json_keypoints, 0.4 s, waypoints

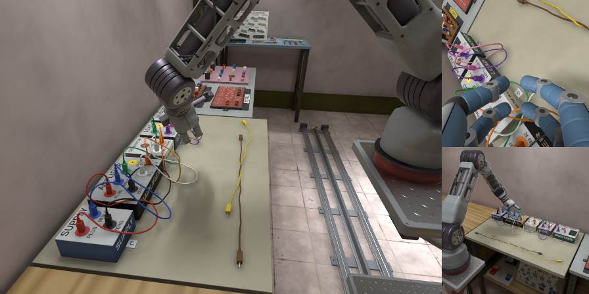R 831 -62 153, 5 -67 -74, -60 57 -55, 12, tips 18 -14 147, 18 14 147, -18 14 147, -18 -14 147. Base. Camera 659 655 514, 9 -86 -49, -99 -11 2
{"arm": {"points": [825.5, 18.4, 242.0, 840.6, -70.9, 161.8, 821.5, -52.8, 144.3], "thumb": [18.4, -13.8, 146.7], "index": [18.4, 13.8, 146.6], "middle": [-18.4, 14.0, 146.8], "ring": [-18.4, -13.5, 146.6]}, "base": [0.0, 0.0, 0.000]}

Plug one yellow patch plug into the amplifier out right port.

{"arm": {"points": [750.2, -119.7, 212.0, 777.6, -220.4, 150.7, 750.2, -214.3, 136.5], "thumb": [18.4, -13.4, 146.7], "index": [18.4, 13.9, 146.6], "middle": [-18.4, 13.5, 146.3], "ring": [-18.4, -14.0, 147.2]}}
